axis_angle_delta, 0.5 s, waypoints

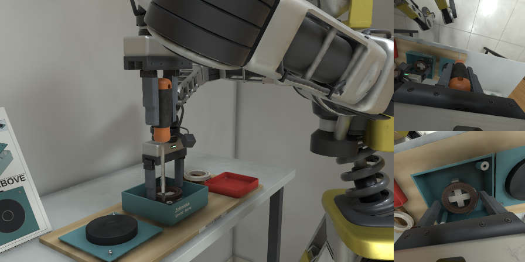R 399 -71 67, 0 0 -100, 45 89 0, 94. L 348 178 283, -1 0 -100, 45 89 0, 33. Base. Camera 220 721 368, 13 -97 -19, -99 -13 0

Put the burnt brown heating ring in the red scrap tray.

right position: 0.0 0.0 -0.6; rotation: -0.13 -0.87 -0.47 0.1; gripper: 6.4
left position: 0.0 0.0 0.0; gripper: 2.3
base: 0.0 0.0 0.0
